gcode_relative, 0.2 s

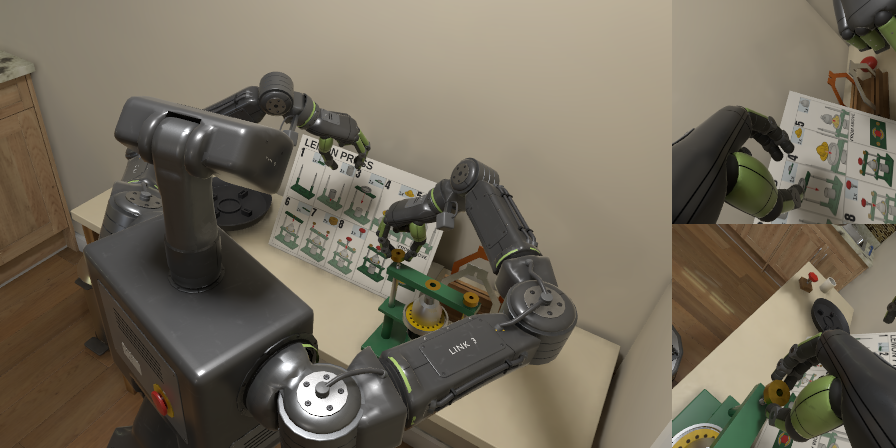R 469 24 257, 0 0 -100, -40 92 0, 21, tips 15 28 124, 24 64 125, 7 63 125, -10 43 56, -22 42 51. L 522 239 333, 31 1 -95, -73 64 -23, 34, tips 14 -22 124, 24 -71 125, 6 -71 125, -10 -40 66, -21 -39 60. Base. Camera -222 -473 977, 56 55 -62, 73 -68 7

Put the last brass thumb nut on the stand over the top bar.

T1 G91 G1 X0.0 Y-0.6 Z-2.7 A-0.4 B0.4 C0.2 S6.1
T2 G91 G1 X0.2 Y-0.3 Z0.0 A0.0 B0.0 C0.0 S34.4
